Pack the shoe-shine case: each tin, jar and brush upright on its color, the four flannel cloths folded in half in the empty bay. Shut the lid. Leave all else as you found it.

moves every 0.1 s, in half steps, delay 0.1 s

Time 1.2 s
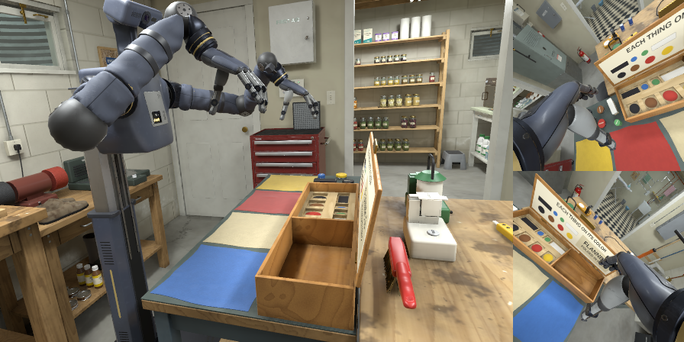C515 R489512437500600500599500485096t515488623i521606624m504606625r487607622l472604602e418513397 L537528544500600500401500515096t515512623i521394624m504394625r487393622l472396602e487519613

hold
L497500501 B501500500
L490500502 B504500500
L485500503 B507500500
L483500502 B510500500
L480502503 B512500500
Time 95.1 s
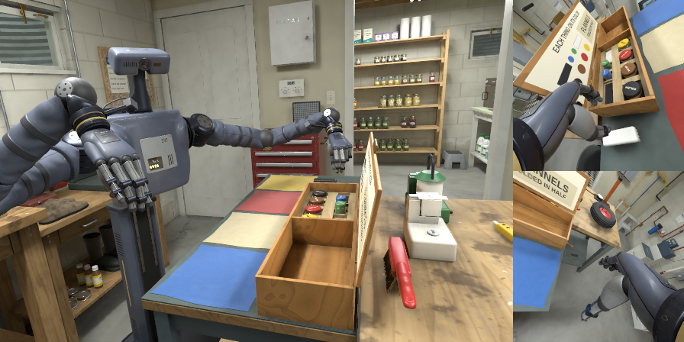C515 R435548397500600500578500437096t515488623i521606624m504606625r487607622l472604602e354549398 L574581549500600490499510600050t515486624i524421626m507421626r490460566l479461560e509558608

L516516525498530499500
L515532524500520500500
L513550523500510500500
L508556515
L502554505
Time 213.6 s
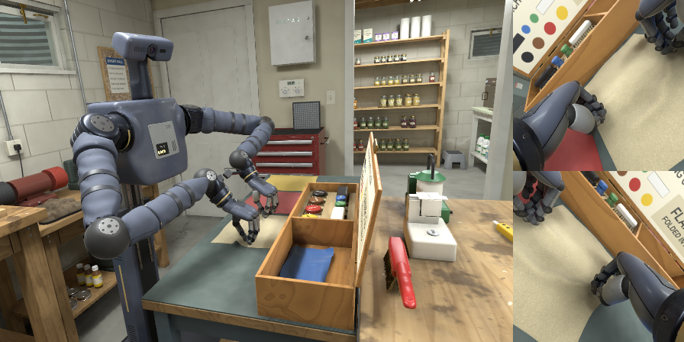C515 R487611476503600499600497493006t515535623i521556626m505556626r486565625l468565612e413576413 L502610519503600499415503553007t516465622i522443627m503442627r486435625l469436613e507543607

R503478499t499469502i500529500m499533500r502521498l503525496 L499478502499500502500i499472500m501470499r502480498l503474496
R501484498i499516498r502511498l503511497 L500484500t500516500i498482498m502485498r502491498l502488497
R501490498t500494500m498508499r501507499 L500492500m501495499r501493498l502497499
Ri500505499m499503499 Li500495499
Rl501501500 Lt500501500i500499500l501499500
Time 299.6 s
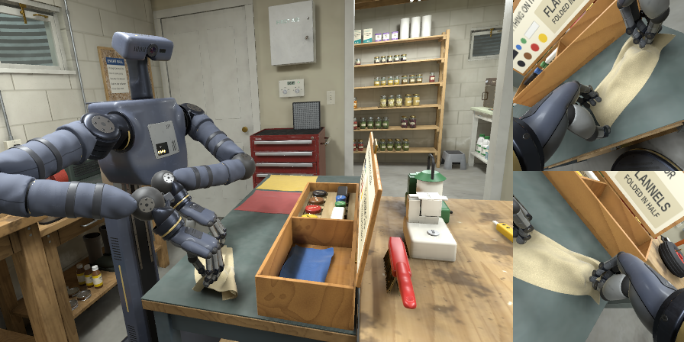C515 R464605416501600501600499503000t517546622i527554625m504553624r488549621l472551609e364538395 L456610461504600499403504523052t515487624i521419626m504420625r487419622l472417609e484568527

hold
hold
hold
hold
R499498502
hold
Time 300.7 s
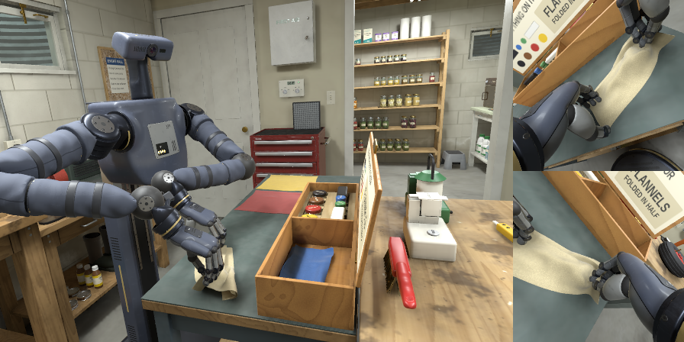C515 R464605416501600501600499503000t517547622i527554625m504553624r488549621l472551609e364538395 L456610461504600499403504523052t515487624i521419626m504420625r487419622l472417609e484568527

hold
hold
hold
hold
hold
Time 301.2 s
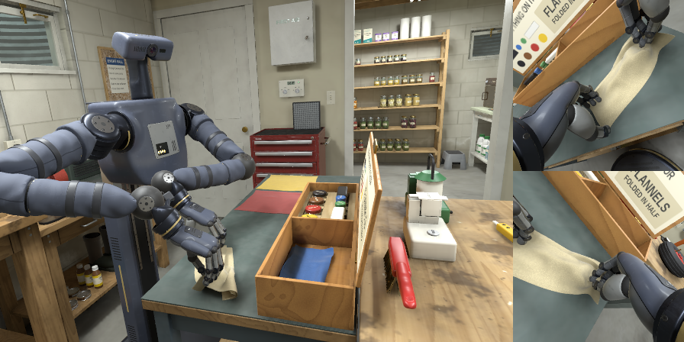C515 R464605416501600501600499503000t517547622i527554625m504553624r488549621l472551609e364538395 L456610461504600499403504523052t515487624i521419626m504420625r487419622l472417609e484568527

R502500501
hold
R500500500
hold
hold
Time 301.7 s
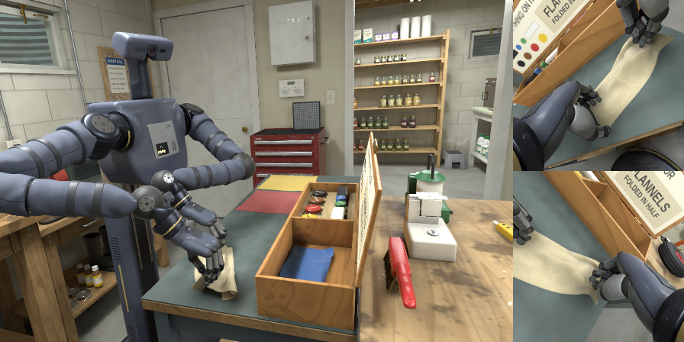C515 R464605416501600501600499503000t517547622i527554625m504553624r488549621l472551609e364538395 L456610461504600499403504523052t515487624i521419626m504420625r487419622l472417609e484568527

hold
hold
hold
hold
hold
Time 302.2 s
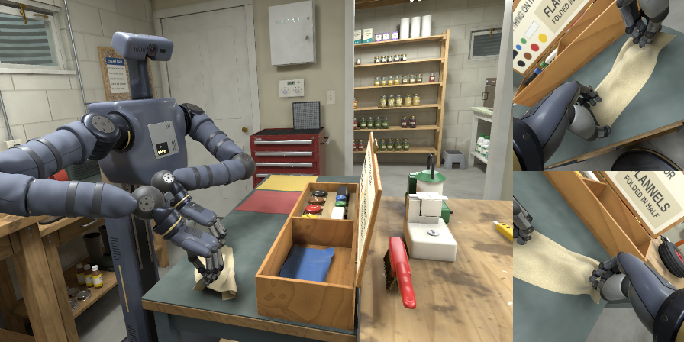C515 R464605416501600501600499503000t517547622i527554625m504553624r488549621l472551609e364538395 L456610461504600499403504523052t515487624i521419626m504420625r487419622l472417609e484568527

hold
hold
hold
hold
hold
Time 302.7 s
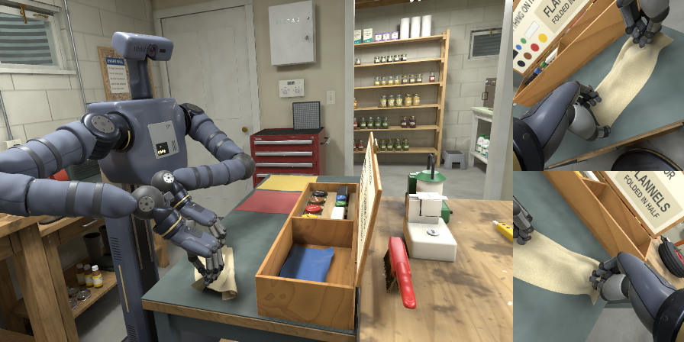C515 R464605416501600501600499503000t517547622i527554625m504553624r488549621l472551609e364538395 L456610461504600499403504523052t515487624i521419626m504420625r487419622l472417609e484568527

hold
hold
hold
hold
hold
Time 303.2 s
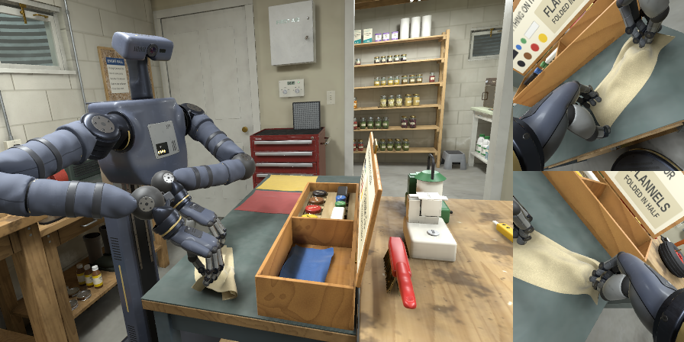C515 R464605416501600501600499503000t517547622i527554625m504553624r488549621l472551609e364538395 L456610461504600499403504523052t515487624i521419626m504420625r487419622l472417609e484568527

hold
hold
hold
hold
hold
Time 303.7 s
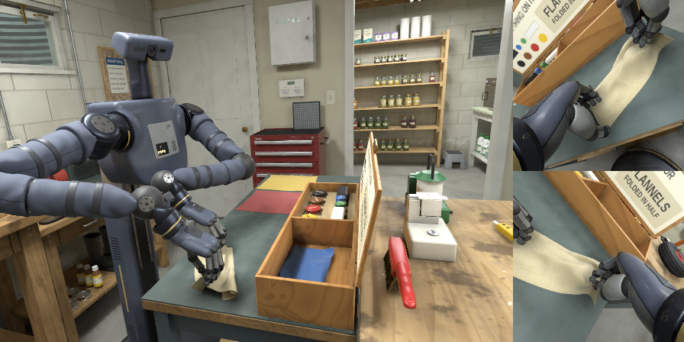C515 R464605416501600501600499503000t517547622i527554625m504553624r488549621l472551609e364538395 L456610461504600499403504523052t515487624i521419626m504420625r487419622l472417609e484568527

hold
hold
hold
hold
hold
hold
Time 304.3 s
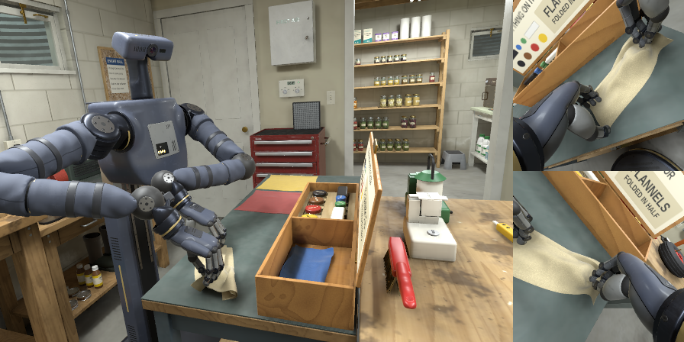C515 R464605416501600501600499503000t517547622i527554625m504553624r488549621l472551609e364538395 L456610461504600499403504523052t515487624i521419626m504420625r487419622l472417609e484568527

hold
hold
hold
hold
hold
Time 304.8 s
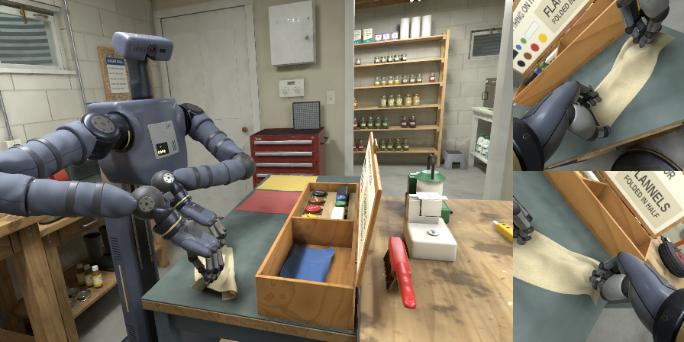C515 R464605416501600501600499503000t517547622i527554625m504553624r488549621l472551609e364538395 L456610461504600499403504523052t515487624i521419626m504420625r487419622l472417609e484568527

hold
hold
hold
hold
hold
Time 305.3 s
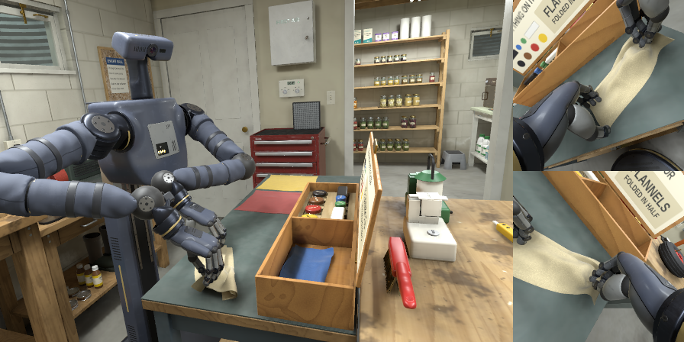C515 R464605416501600501600499503000t517547622i527554625m504553624r488549621l472551609e364538395 L456610461504600499403504523052t515487624i521419626m504420625r487419622l472417609e484568527

hold
hold
hold
hold
hold
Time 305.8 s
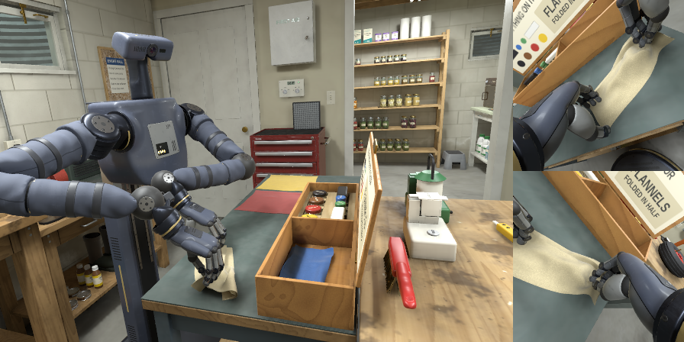C515 R464605416501600501600499503000t517547622i527554625m504553624r488549621l472551609e364538395 L456610461504600499403504523052t515487624i521419626m504420625r487419622l472417609e484568527

hold
L503498499
L505498498
L507500499
L507500499498500499500
L507502499
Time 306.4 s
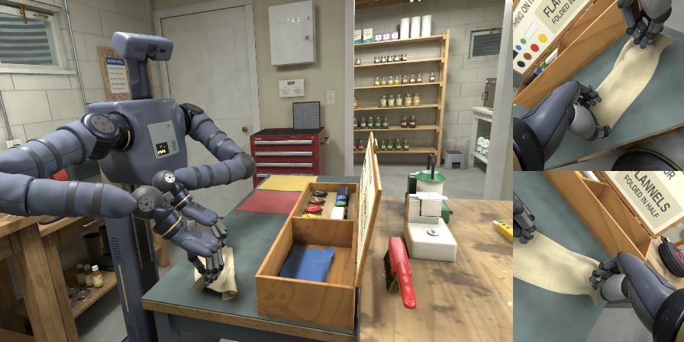C515 R464605416501600501600499503000t517547622i527554625m504553624r488549621l472551609e364538395 L458610461504600499403504523052t515487624i521419626m504420625r487419622l472417609e484568528

hold
L502502501
hold
hold
hold
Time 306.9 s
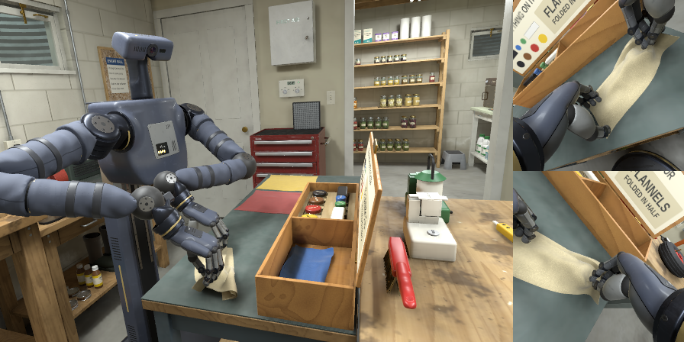C515 R464605416501600501600499503000t517547622i527554625m504553624r488549621l472551609e364538395 L458611461504600499403505523052t515487624i521419626m504420625r487419622l472417609e485568528

hold
hold
Lm500499500
L500502500
hold
L500502500
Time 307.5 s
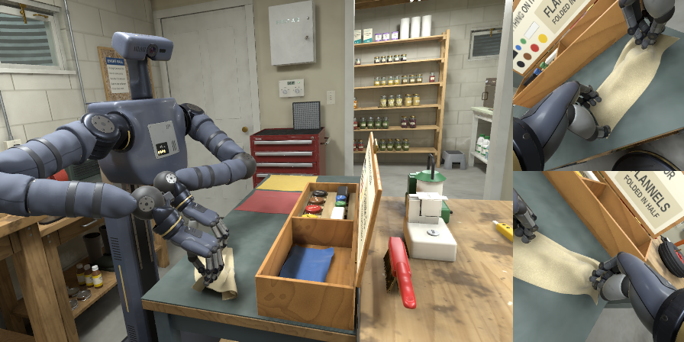C515 R464605416501600501600499503000t517547622i527554625m504553624r488549621l472551609e364538395 L458611461504600499403505523052t515487624i521420626m504420625r487419622l472417609e485568528

hold
L502504501
hold
Lt501500500
hold
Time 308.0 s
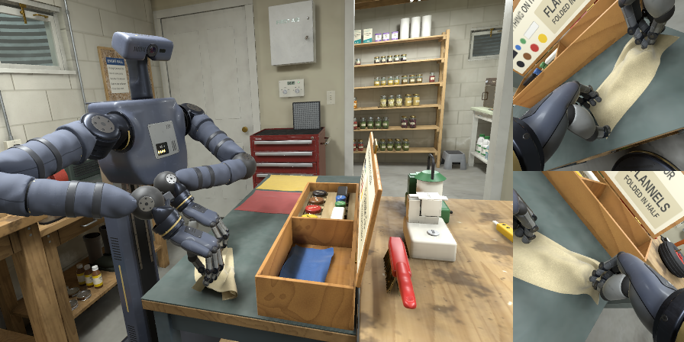C515 R464605416501600501600499503000t517547622i527554625m504553624r488549621l472551609e364538395 L458611461504600499403505523052t515487624i521420626m504420625r487419622l472417609e485568528

Lm501499501
hold
hold
hold
Lm500498500
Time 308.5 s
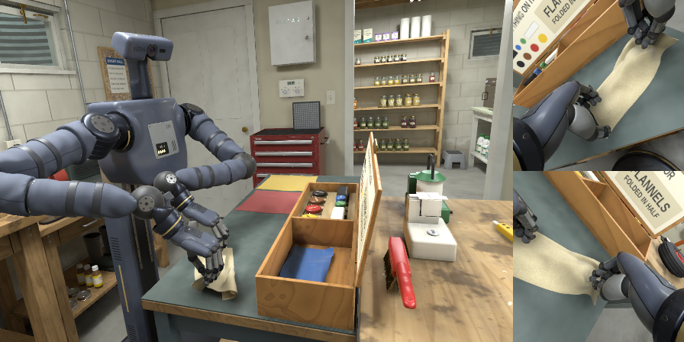C515 R464605416501600501600499503000t517547622i527554625m504553624r488549621l472551609e364538395 L458611461505600499403505523052t515487624i521420626m505420625r487419622l472417609e485568528

Lt500495500i500505500m499505500r500505500l500504500
L503504499t500488500i500512500m499512500r500512500l500511500
L505504498i500512500r500512500l500511500
L508504498t500488500i500506500m500507500r500505500l500509500
L507506499t500496500i500505500m500505500r500504500
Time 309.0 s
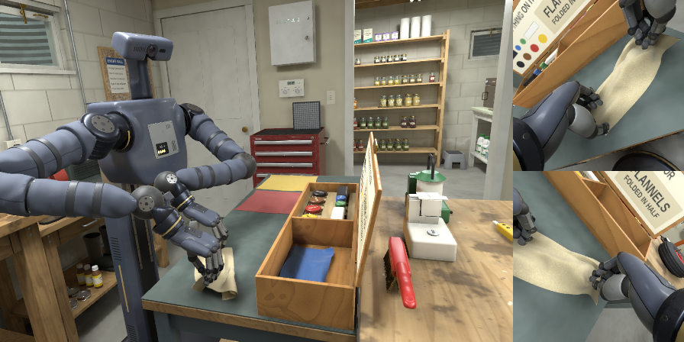C515 R464605416501600501600499503000t517547622i527554625m504553624r488549621l472551609e364538395 L459611461505600499403505523035t515479625i521430626m504430625r487430622l472428609e485568528

L507506499t500495500
L507504499t501492498i500505499m500502499r500507500l500505500
L510506498t502478494i500511497m501506498r500507500l500506500
L510504498t503472491i499515496m501508498
L507504499t502483494i499510497m500505499
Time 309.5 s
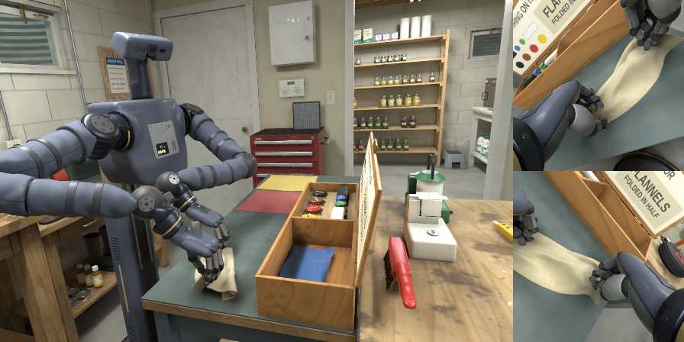C515 R464605416501600501600499503000t517547622i527554625m504553624r488549621l472551609e364538395 L461611460505600499403505523013t516465622i521438624m504436624r487437622l472435609e485567529

Lt500496499i500504499m500502500r500503500l500503500
L502502501t500504503i500500501m500500501r500503500l500503500
L503504499t499507503i500499501l500503500
Lt499507503r500503500l501503500
Lt499506502r500503500l500503500
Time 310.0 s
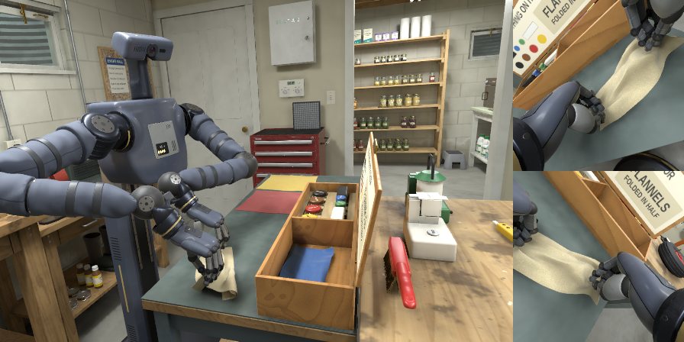C515 R464605416501600501600499503000t517547622i527554625m504553624r488549621l472551609e364538395 L462611460505600498403505523004t516461622i520444623m504440623r487442622l472440609e486567529

Lt500505502i500497501m500499501
Lt500505502
Lt500505502m500499502
hold
hold
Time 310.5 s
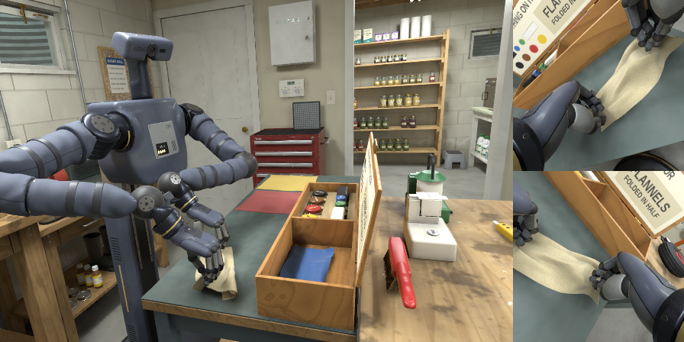C515 R464605416501600501600499503000t517547622i527554625m504553624r488549621l472551609e364538395 L462611460505600498403505523008t515465623i520443624m504441624r487444622l472442609e486567529

Lr500501500l501501500
Li501498501
hold
hold
Li500499501m500499501
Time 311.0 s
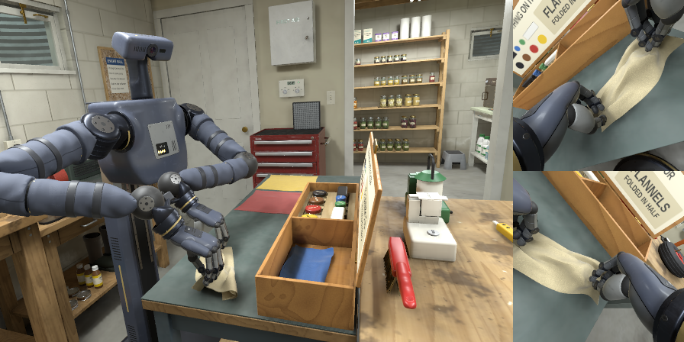C515 R464605416501600501600499503000t517547622i527554625m504553624r488549621l472551609e364538395 L462611460505600498403505523009t515466624i521442624m504441624r487445622l473443609e486567529

Ll500501500
Lr500501500
hold
hold
hold
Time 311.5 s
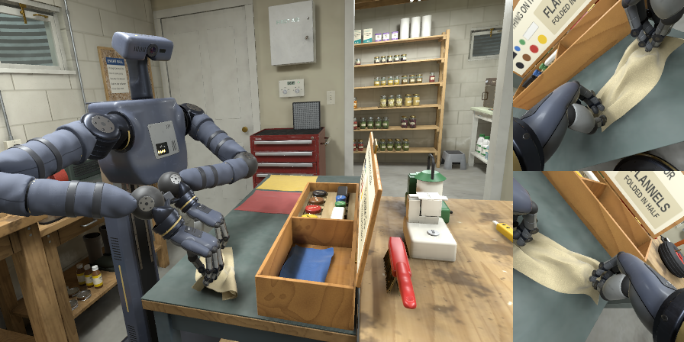C515 R464605416501600501600499503000t517547622i527554625m504553624r488549621l472551609e364538395 L462611460505600498403505523009t515466624i521443625m504441624r487446622l473444609e486567529

hold
hold
hold
hold
hold
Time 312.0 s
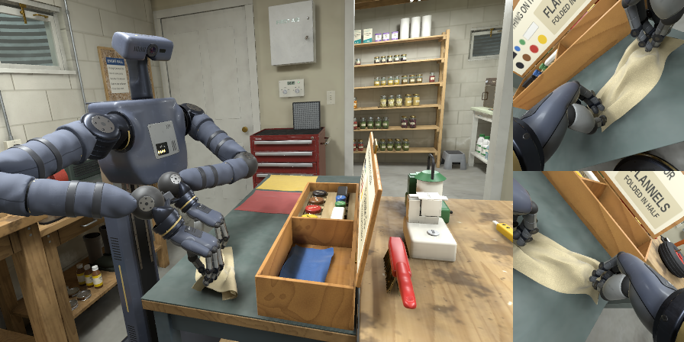C515 R464605416501600501600499503000t517547622i527554625m504553624r488549621l472551609e364538395 L462611460505600498403505523009t515466624i521443625m504441624r487446622l473444609e486567529

hold
hold
hold
hold
hold
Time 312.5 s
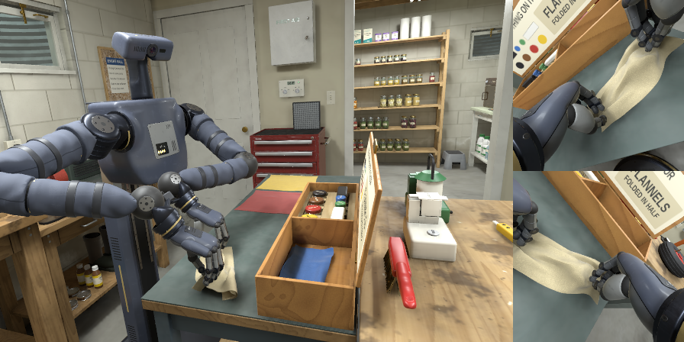C515 R464605416501600501600499503000t517547622i527554625m504553624r488549621l472551609e364538395 L462611460505600498403505523009t515466624i521443625m504441624r487446622l473444609e486567529

hold
hold
hold
hold
hold
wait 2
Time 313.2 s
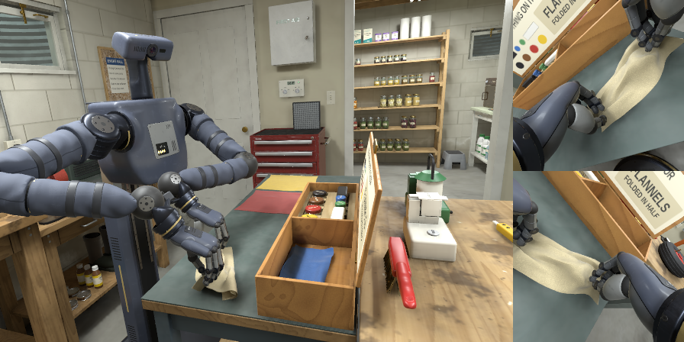C515 R464605416501600501600499503000t517547622i527554625m504553624r488549621l472551609e364538395 L462611460505600498403505523009t515466624i521443625m504441624r487446622l473444609e486567529

hold
hold
hold
hold
hold
hold
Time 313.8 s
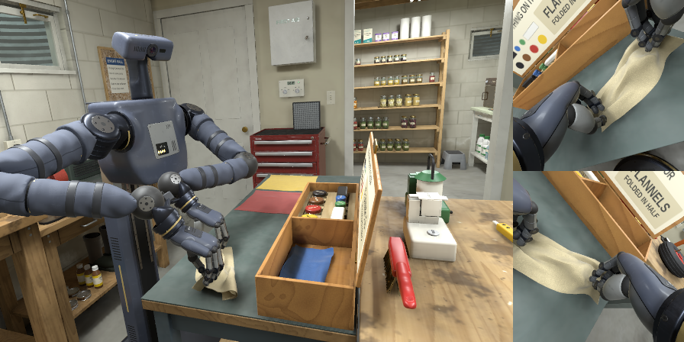C515 R464605416501600501600499503000t517547622i527554625m504553624r488549621l472551609e364538395 L462611460505600498403505523009t515466624i521443625m504441624r487446622l473444609e486567529

hold
Lt500501500i500499500
Lt501492498i500504499m500502500
Lt502480493i499510497m500505499
Lt504470486i499516494m500508497
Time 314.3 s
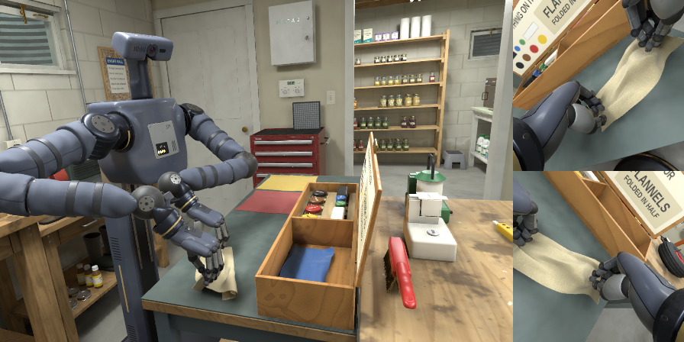C515 R464605416501600501600499503000t517547622i527554625m504553624r488549621l472551609e364538395 L462611460505600498403505523001t516460622i521445624m504443624r487446622l473444609e486567529

Lt503473487i499515494m500508497r500501500l500501500
L499504502i499515494m500506498r500502500l500502500
Lm500505498l500502500
Lt505482490i500517493m501506498r500503500l500503500
Lt501507505i503503501m500501502r500505500l500505500
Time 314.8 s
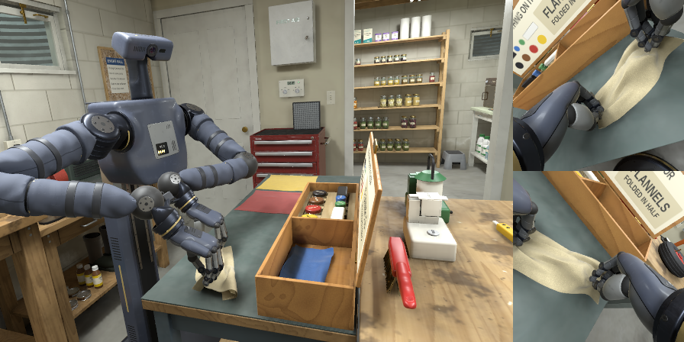C515 R464605416501600501600499503000t517547622i527554625m504553624r488549621l472551609e364538395 L461611460505600498403505523000t513451619i518445625m504447623r487448622l473446609e486567529

Lm500501502r500505500l500505500
Lt501505504i502504500m500502501
Lt501500502i501506499m500504501
L501500498500500500500t501498501i500506498m500505500
Lt501497500
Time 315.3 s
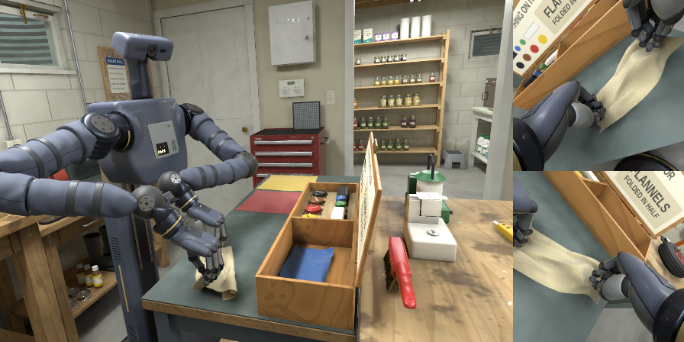C515 R464605416501600501600499503000t517547622i527554625m504553624r488549621l472551609e364538395 L462611460505600498403505523000t514457625i522448626m504450626r487453622l472451609e486567529

Lt502492497i499508498m500504498
Lt503479490i498514494m501507496
Lt505468483i497521491m501510494
Lt505467482i497522490m501510494
Lt506470483
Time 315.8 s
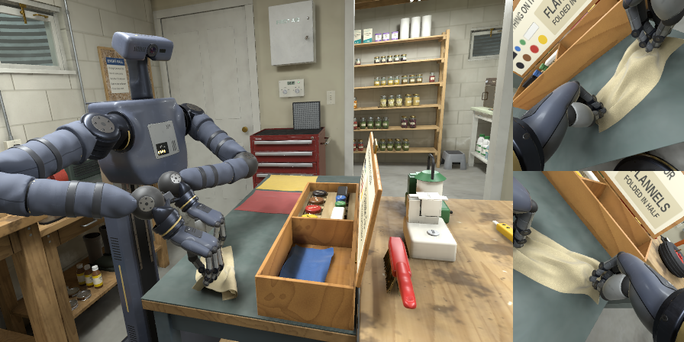C515 R464605416501600501600499503000t517547622i527554625m504553624r488549621l472551609e364538395 L462611460505600498403505523000t513452623i522450626m503451626r487453622l472451609e486567529

Lt507470483i497520490m503510494
Lt507471484
hold
Lt507471484
hold
R500498500 L500498500
L500494500
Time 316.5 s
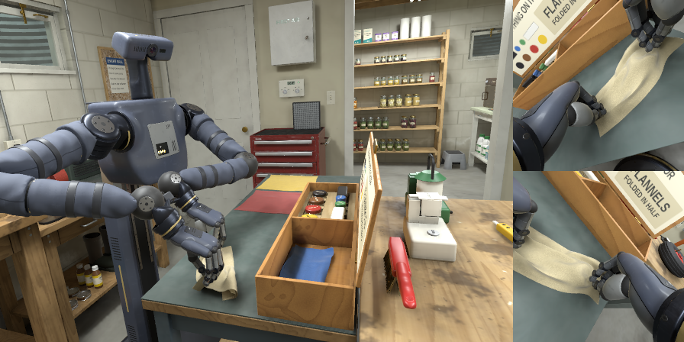C515 R464605416501600501600499503000t517547621i527554625m504553624r488549621l472551609e364538395 L462611460505600498403505523000t512449622i522452625m502451625r487453622l472451609e486567529

R500496500 L500488500
R500494500 L500486500
R500490500 L498484499
R499490502 L498482499
R499490502 L500480500
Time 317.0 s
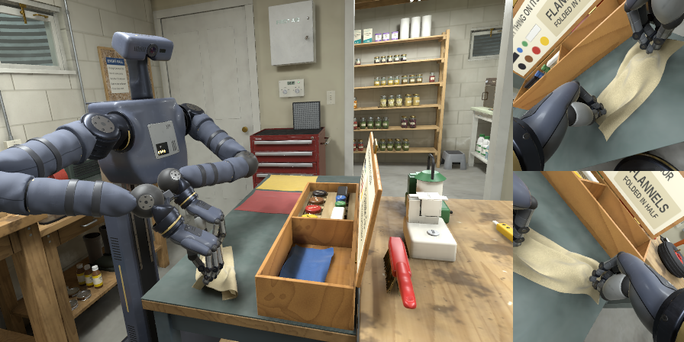C515 R464603416501600501600499503000t517547621i527554625m504553624r488549621l472551609e364537395 L462607460505600498403505523000t512449622i522452625m502451625r487453622l472451609e486566528

R500490500 L502480501e509482496
R500490500 L500482500t503507502i499498500m502498500r500496500l500496500e511472492
R500490500 L500482500t502508502i500497501e510470490
R500490500 L500482500t501507501e509474491
R500492500 L500482500t501503500i501502500e506476492
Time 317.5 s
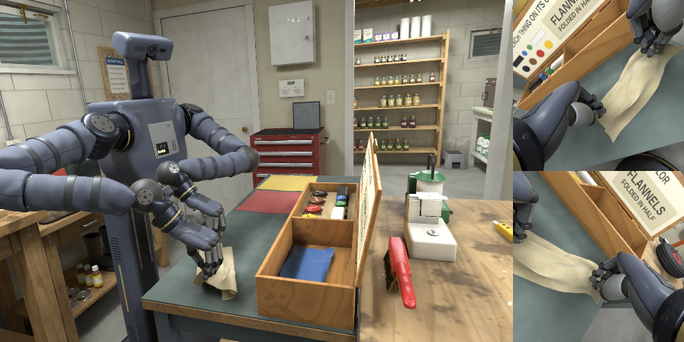C515 R464601416501600501600499503000t517547621i527554625m504553624r488549621l472551609e364536395 L462602460505600498403505523000t513452623i522448626m503449626r487450622l472448609e489560526

R500492500 L500482500e506478494
R500492500 L500486500e505484496
L499492502t500502500m499500500e502490496
R502496501 L500494500i500499500e502492496
L500496500
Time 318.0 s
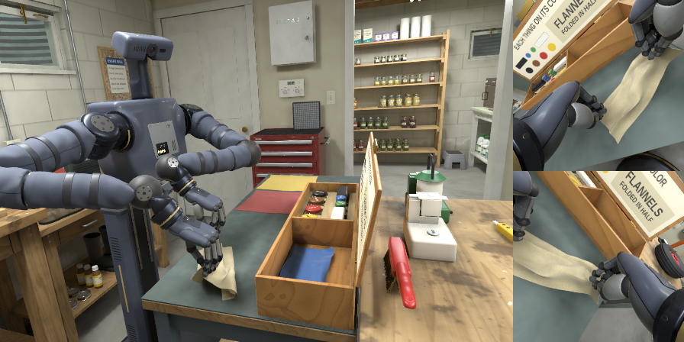C515 R464599416501600501600499503000t517547621i527554625m504553624r488549621l472551609e363536395 L462599460505600498403505523000t513453622i523450626m503450625r487449622l472447609e490555525

Lt500501500i500499500
hold
hold
Lt500501500i501498501
Lm500499501
hold
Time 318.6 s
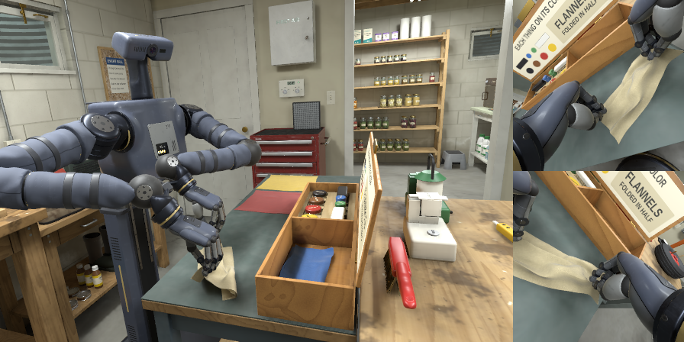C515 R464599416501600501600499503000t517547621i527554625m504553624r488549621l472551609e364536395 L462598460505600498403505523000t513454621i523450626m503450625r487449622l472447609e490555525

Lt499502500
hold
hold
hold
hold
hold
hold
hold
Lt499500500
hold
hold
Lm500500499
hold
Li499500500
hold
hold
hold
hold
hold
hold
Li500501500
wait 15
Li499501500
hold
Lm501501500
hold
hold
hold
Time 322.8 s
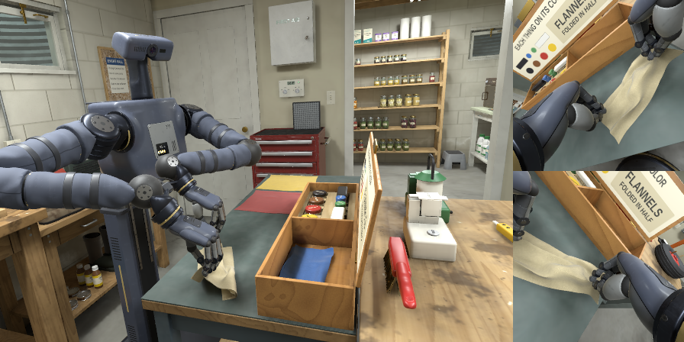C515 R464599416501600501600499503000t517547621i527554625m504553624r488549621l472551609e364536395 L462598460505600498403505523000t512455621i522450625m503449626r487449622l472447609e490555525

hold
hold
hold
hold
Lt499500500i501500500
hold
hold
hold
Lm499501500
hold
hold
hold
hold
Li499500500m501500499
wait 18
Lm500501500
hold
hold
hold
hold
hold
hold
hold
hold
hold
hold
Li500501499
hold
Lm500501499
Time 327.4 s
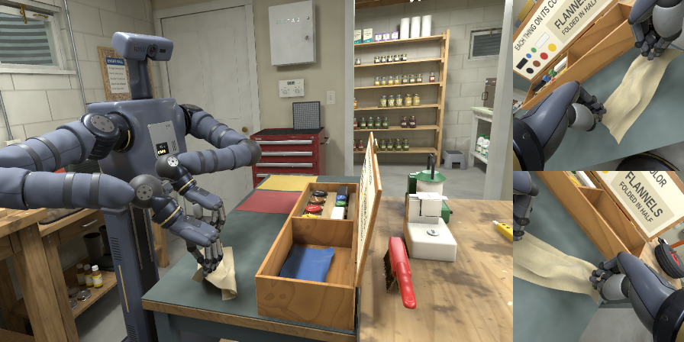C515 R464599416501600501600499503000t517547621i527554625m504553624r488549621l472551609e364536395 L462598460505600498403505523000t511455621i522452625m503448626r487449622l472447609e490555525

L497502501500498500500t499504501i501496502m499497500r500497500l500497500
L496504500t499512502i501489502m500492500r500490500l500493500
L494506499502496501500t499519501i501483501m500486500r500485500l500489500e496492491
L491508500501492503500t501516501i500485501m501487500l500488500e495488488
L489510499501490503500i499490500r500493500l500491500e491492486
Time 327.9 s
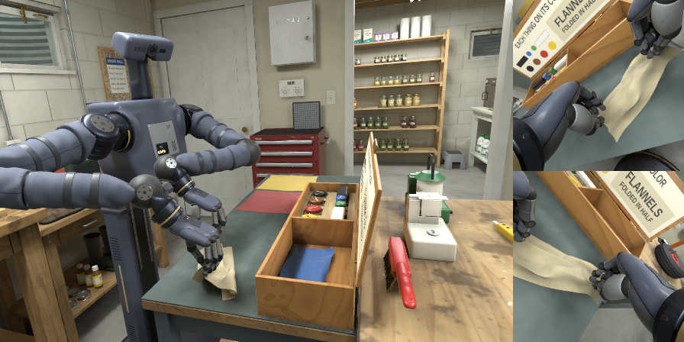C515 R464599416501600501600499503000t517547621i527554625m504553624r488549621l472551609e364536395 L460600460504600499402504519020t510471623i523437626m502436626r487436622l472437609e489554523

L487512500501490503500t502503501m501497500l500494500e490492485
L485514499501488503500t502500501i499499499e489496487
L487516500501488503500e488502489
L490520502501492503500t502499500e490506493
L495520502
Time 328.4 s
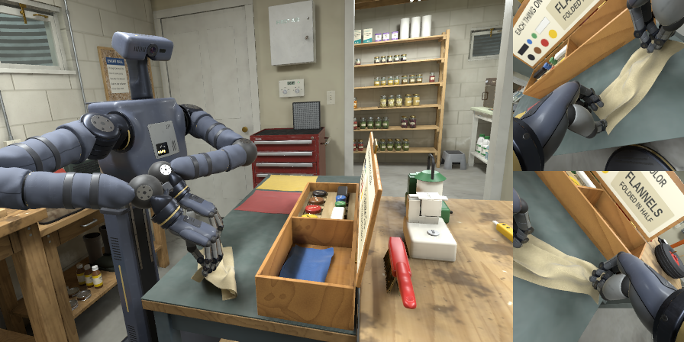C515 R464599416501600501600499503000t517547621i527554625m504553624r488549621l472551609e364536395 L457604460502600500400502509026t513474624i522434626m503433626r487434622l472431609e486554520

L497520501t501499500
R499500502 L498522499e493522505
L500520500t501499501i499500500e492526507
L499516502e494524508
L499512502m501501499e494520506
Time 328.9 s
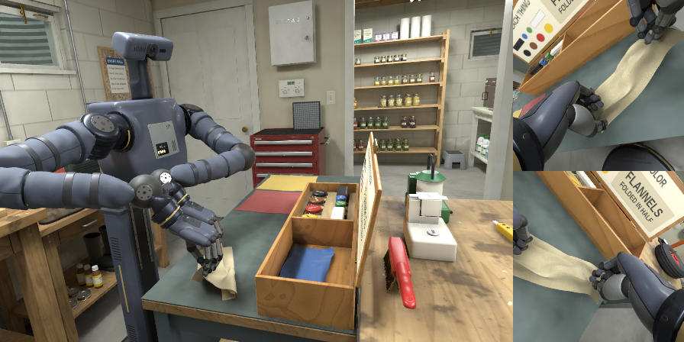C515 R464599416501600501600499503000t517547621i527554625m504553624r488549621l472551609e363536395 L456610460501600500400501509025t515473624i521433626m503433626r487434622l472431609e484559521

L502508501e494518506
Le495512504
hold
R500500500
hold
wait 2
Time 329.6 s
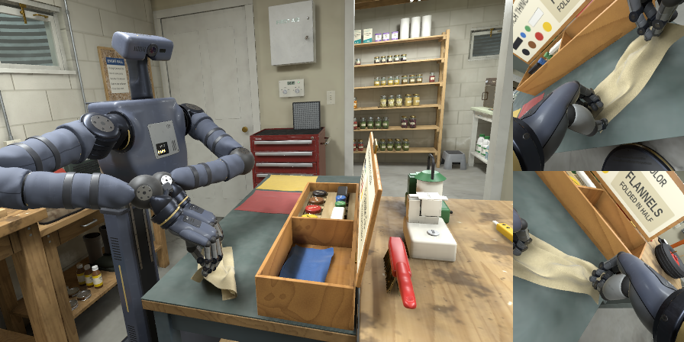C515 R464599416501600501600499503000t517547621i527554625m504553624r488549621l472551609e363536395 L456611460501600500400501509024t515472625i521434626m504434625r487434622l472431609e483562522

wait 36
L500502500t500494500i500506500m500504500r500506500l500506500
hold
Lt500494500i500506500m500504501r500506500l500506500
Lt500494499i500507499m500505500r500506500l500506500
Lt500495500i500506500m500505500r500506500l500506500
Lt500495500i500506500m500506500r500506500l500506500
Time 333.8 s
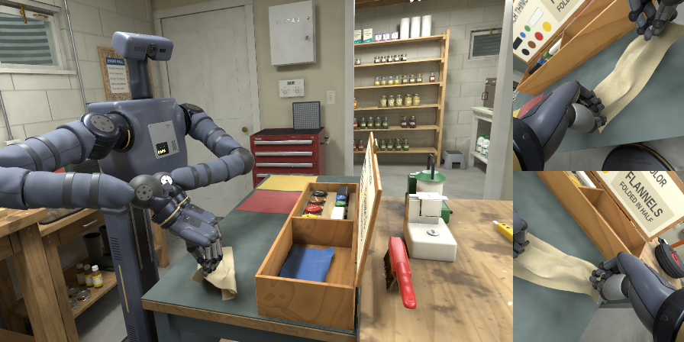C515 R464599416501600501600499503000t517547621i527554625m504553624r488549621l472551609e363536395 L456611460501600500400501509009t515465624i521442625m504440626r487442622l472439610e483562522

Lt500496500i500505500m500505500r500506500l501506500
Lt500495500i500507500m500505500r500506500l501506500
Lt500494500i500507499m500506500r500506500l500506500
Lt500493499i500507498r501505499l500505499
Lt500495499i500503499m500506499
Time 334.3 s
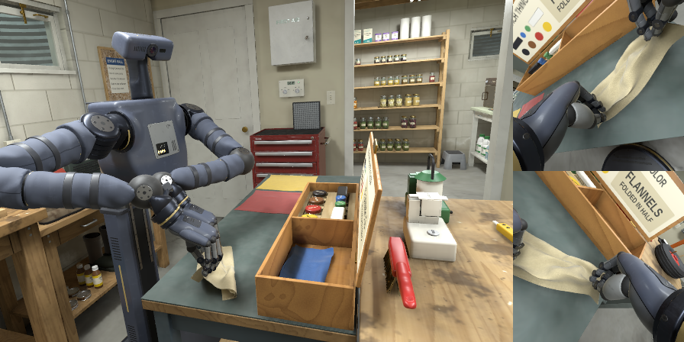C515 R464599416501600501600499503000t517547621i527554625m504553624r488549621l472551609e363536395 L456611460501600500400501509000t515462626i521446627m504447627r487452622l472450610e483562522

Lt501489497i499508498m500504498
Lt502476491i498515495m500507496
Lt504465483i498522491m501510494
Lt505461479i498524489m501511493
Li498524489
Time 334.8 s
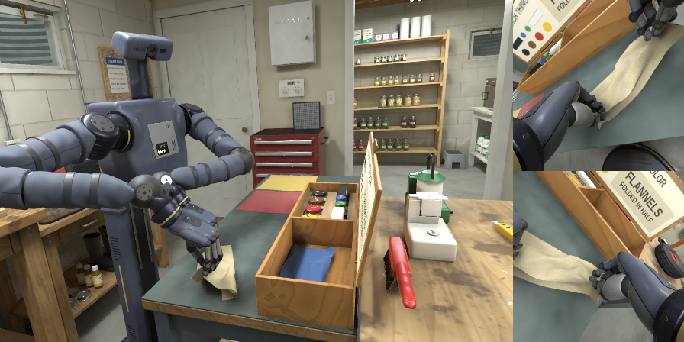C515 R464599416501600501600499503000t517547621i527554625m504553624r488549621l472551609e363536395 L456611460501600500400501509000t514460625i520446627m505449626r488453621l472451609e483562522

L500504500
hold
hold
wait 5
L499500502
L500496500
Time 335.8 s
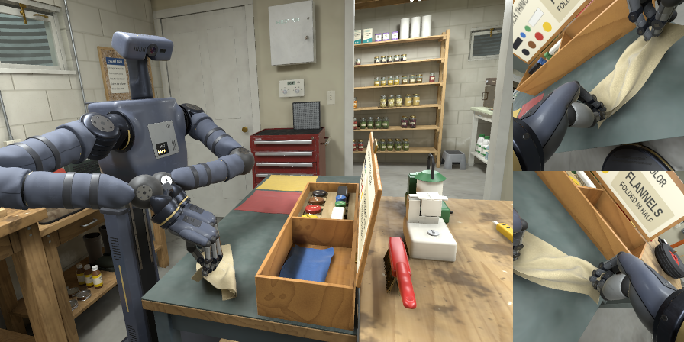C515 R464599416501600501600499503000t517547621i527554625m504553624r488549621l472551609e363536395 L456611460501600500400501509000t514458625i523446627m505448626r488453621l472451609e483562522

L502492501
L502486501e506484494
L500484500e508476493
L500482500e506476492
L500482500e506478494
